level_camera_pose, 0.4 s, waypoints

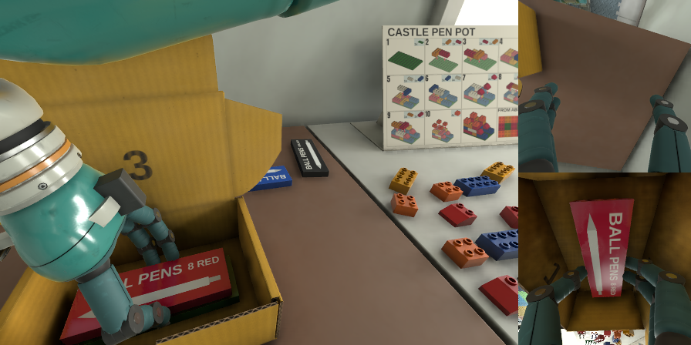R -107 228 130, 26 96 9, -31 0 95, 50, tips 0 -33 145, 12 34 146, -12 34 147. L -399 121 98, 0 100 -1, -93 0 -37, 126, tips 0 76 145, 12 -74 147, -12 -74 147. Base. Head -22 34. Camera 1048, 0 56 83, 100 0 0
R473557282526596509469500595050t500500500i500500500m500500500 L400530274500600499407500463126t500500500i500500500m500500500 B500500500 E500500

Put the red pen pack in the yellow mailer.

R473558282526596509469500595052t500498500i500502500m500502500 Li500501500
